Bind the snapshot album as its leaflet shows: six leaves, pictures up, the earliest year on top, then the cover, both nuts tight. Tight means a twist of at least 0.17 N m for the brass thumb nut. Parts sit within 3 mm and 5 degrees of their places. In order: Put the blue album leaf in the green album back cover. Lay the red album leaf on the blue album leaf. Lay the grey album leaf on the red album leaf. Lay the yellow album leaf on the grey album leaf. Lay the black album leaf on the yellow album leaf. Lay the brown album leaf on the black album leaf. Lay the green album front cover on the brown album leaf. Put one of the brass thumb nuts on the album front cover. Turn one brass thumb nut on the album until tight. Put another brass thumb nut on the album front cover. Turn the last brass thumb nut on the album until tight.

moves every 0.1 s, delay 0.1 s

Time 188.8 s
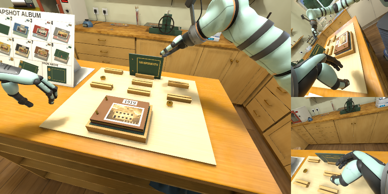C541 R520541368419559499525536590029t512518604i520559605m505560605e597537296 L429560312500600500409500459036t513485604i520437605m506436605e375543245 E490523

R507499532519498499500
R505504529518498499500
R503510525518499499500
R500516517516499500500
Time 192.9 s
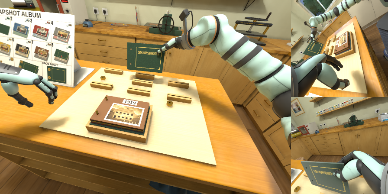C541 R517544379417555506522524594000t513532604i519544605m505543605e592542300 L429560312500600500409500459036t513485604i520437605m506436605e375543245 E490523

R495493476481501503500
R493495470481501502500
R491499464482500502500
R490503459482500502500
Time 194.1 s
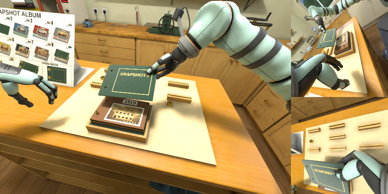C541 R504547332411535470520588542000t513532604i519544605m505543605e596539297 L429560312500600500409500459036t513485604i520437605m506436605e375543245 E490523

R495512482481501503500
R496514486482501503500
R497514489483500502500
R497513491485500502500
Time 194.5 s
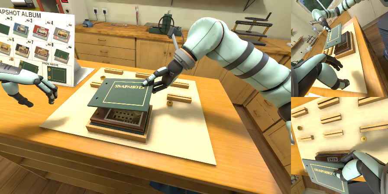C541 R502552323410522463517597515000t513532604i519544605m505543605e596545298 L429560312500600500409500459036t513485604i520437605m506436605e375543245 E490523

R498509494491501502500
R500506497
Rt503532481
hold
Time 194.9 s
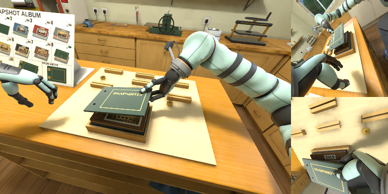C541 R501557321409514461515599500000t513532604i519544605m505543605e596550298 L429560312500600500409500459036t513485604i520437605m506436605e375543245 E490523

hold
R500502499502498501500
R500506500504497502500
R500508500503498502500
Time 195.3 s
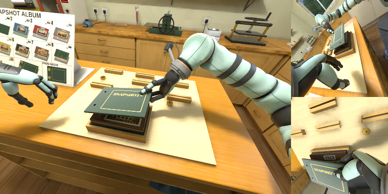C541 R501558321409514460515599502000t512532604i519544605m505543605e596550298 L429560312500600500409500459036t513485604i520437605m506436605e375543245 E490523

R501507499
R501505499
R500502499
R500502499
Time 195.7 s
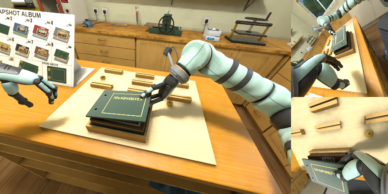C541 R501562321410514459513599505000t512532604i519544605m505543605e597552298 L429560312500600500409500459036t513485604i520437605m506436605e375543245 E490523

R501503499
R501503499
R501503499
R501502499
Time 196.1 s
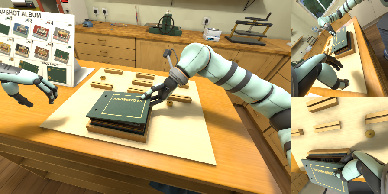C541 R501563321410514459513599505000t512532604i519544605m505543605e597553297 L429560312500600500409500459036t513485604i520437605m506436605e375543245 E490523

hold
hold
R500499500
R500497500
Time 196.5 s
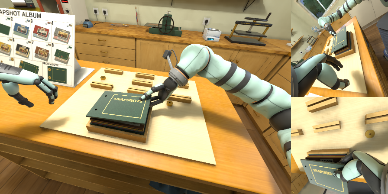C541 R501564321410514459513599505000t512531604i519543605m505542605e597553298 L429560312500600500409500459036t513485604i520437605m506436605e375543245 E490523

R500496500
R500496500
R500498500
R500501499
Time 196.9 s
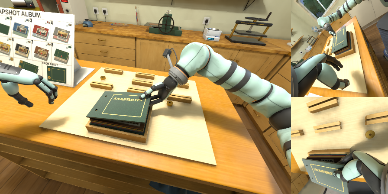C541 R500563322410514459513599505000t512532604i519543605m505542605e597553298 L429560312500600500409500459036t513485604i520437605m506436605e375543245 E490523

R501503498
R501503499
hold
R500502499
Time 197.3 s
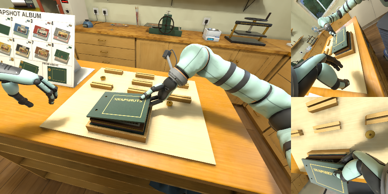C541 R501564322410514459513599505000t512531604i519543605m505541605e597553298 L429560312500600500409500459036t513485604i520437605m506436605e375543245 E490523

hold
Ri497486493
hold
R500502500500500499500
R500501500500500498500
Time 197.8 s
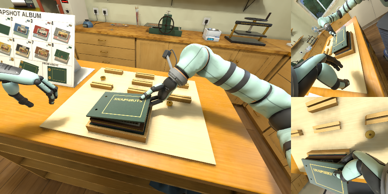C541 R501564322410515459514599505000t512531604i518543605m505541605e597553298 L429560312500600500409500459036t513485604i520437605m506436605e375543245 E490523

R499501499499500498500
R499501499499500498500
hold
R499500499
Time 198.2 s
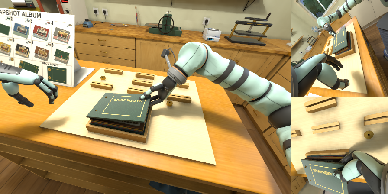C541 R500564322411518459518598505000t512531604i518543605m505541605e596552299 L429560312500600500409500459036t513485604i520437605m506436605e375543245 E490523

hold
hold
R499500498500500500500t500518492i499492496m499492495
R499499498501499500500t500499500i500499500m500499500
R500498498501499500500i500501500m500501500
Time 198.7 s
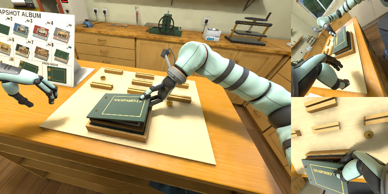C541 R500564322411519459519598505000t512531604i518543605m504541605e595552299 L429560312500600500409500459036t513485604i520437605m506436605e375543245 E490523

R500497498t501499500i500502500m502501500
R501497498t500500499i500503500m501502500
R502497498t500499500i500503500m500503500 L502498499
R505498498t500492500i500509500m501513499 L512497502500501500500
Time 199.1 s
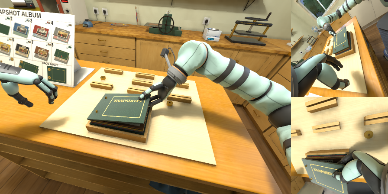C541 R500564321411519459519598506005t512528604i519546605m504544606e596551298 L429560312500600500409500459036t513485604i520437605m506436605e375543245 E490523

R508499498t500489500i501513500m501520499 L524495505500502500500
R514502497t500492500m501520498 L537493508500503500500
R519507497500500500500t500497500m501519499 L547492511500504500500
R523506499m501516500 L551491512500505500500
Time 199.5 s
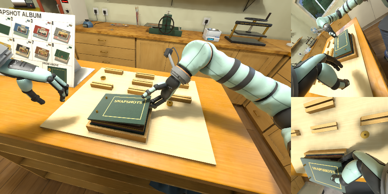C541 R505564321411519459519598506026t512519604i519554604m505560603e600551296 L442558315500600500407500462036t513485604i520437605m506436605e382543257 E490523

R526500499500500500500i501506501m500501501 L552492512500505500500
R530493494501502498500m500494502 L552494511501504499500
R535490488502505496500i500501500m500492502 L552495510501504499500
R540488485502508494500i500499500 L552497510501504500500
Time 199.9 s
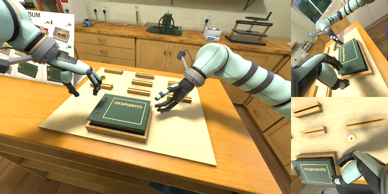C542 R515564319410521461520598506031t512519604i520560605m505565604e607549290 L462556320500600499405500468036t513485604i520437605m506436605e392542268 E490523

R545487484502509494500 L552499511501505500500
R547487484502508494500 L551500512501505499500
R547487483502508493500 L551500512501504499500
R546487483502509493500 L551499511501504499500
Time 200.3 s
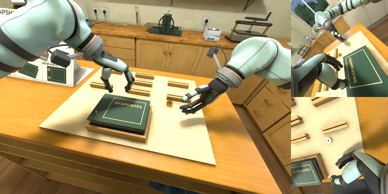C541 R534560314408530473529595506028t512519604i520560605m506560605e621540273 L485556325499600499403499476036t513485604i520437605m506436605e409540281 E490523

R544487484502508493500 L551499511501504499500
R536489486502507494500 L550500511501504499500
R525492490501505496500 L549501512501504499500
R513495494 L547503512501504499500
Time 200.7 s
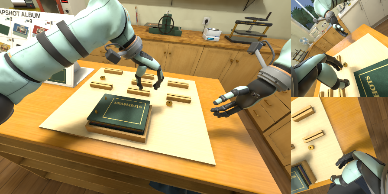C541 R553555308409539487539592505028t512519604i520560605m506560605e626525251 L508556331499600499402499482036t513485604i520437605m506436605e431539288 E490523

R504498498500500499500 L543507510501504499500
L530515507
L515521503502501500500
L504522500
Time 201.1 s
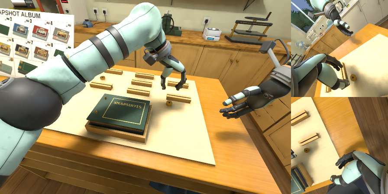C541 R557555307409541488540591504028t512519604i520560605m506560605e626522247 L526560335500600499401499488036t513485604i520437605m506436605e452539288 E490523

L500521499501500499500
L499520499
L499518499
L499510499
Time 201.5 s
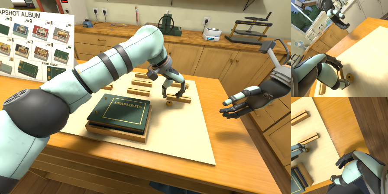C541 R557554307409541488541591505028t512519604i520560605m506560605e626522247 L528572336500600500401500488036t513485604i520437605m506436605e452546289 E490523

hold
R499498498
hold
hold
hold
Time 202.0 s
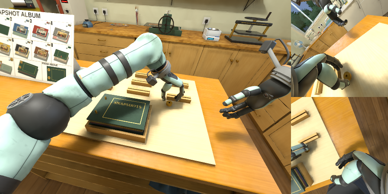C541 R557554307409541488541591505028t512519604i520560605m506560605e626522247 L528574336500600500401500488036t513485604i520437605m506436605e451547289 E490523

R499499499 L498499498
hold
L498498498
hold
hold
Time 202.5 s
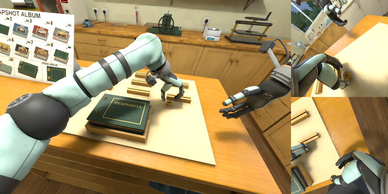C541 R556554307409541488541591505028t512519604i520560605m506560605e626523247 L527574336500600500401500488036t513485604i520437605m506436605e451547289 E490523

hold
Rt500504500i500495500m500495500 L500504498
L500510498
Ri500495500m500495500 L499512499e500506500
Rt500503500i500495500m500495500 L499511499
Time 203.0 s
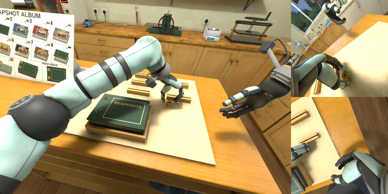C541 R556555307409541488541591504021t512522604i520555605m506556605e626523247 L527577336500600500401500488036t513485604i520437605m506436605e450549289 E490523

Rt500503500i500495500m500495500 L499506498
Rt500503500i500495500m500495500
Rt500503500i500494500m500494500
Rt500504500i500494500m500494500
